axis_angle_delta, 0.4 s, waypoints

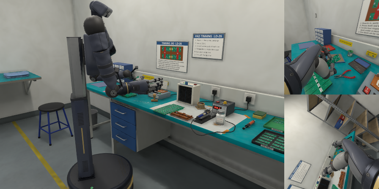R 278 -479 360, 79 59 15, 60 -80 -2, 96, tips 15 -12 123, 21 106 124, 4 106 125, -13 107 122, -28 104 102. L 424 409 173, 65 35 -68, 12 -93 -36, 9, tips 18 -30 106, 18 -64 108, 6 -44 67, -10 -41 60, -21 -40 54. Base. Camera -69 -1492 579, 27 92 -28, 96 -28 -1

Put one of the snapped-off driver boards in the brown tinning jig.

right position: 0.0 0.0 0.0
left position: 0.7 -1.7 0.1; rotation: 0.08 -0.36 -0.93 2.7; gripper: 0.5; thumb: 0.1 -0.1 -0.1; index: 0.0 0.4 -0.2; middle: 0.0 0.0 0.0; ring: 0.0 0.0 0.0; little: 0.1 0.0 0.1
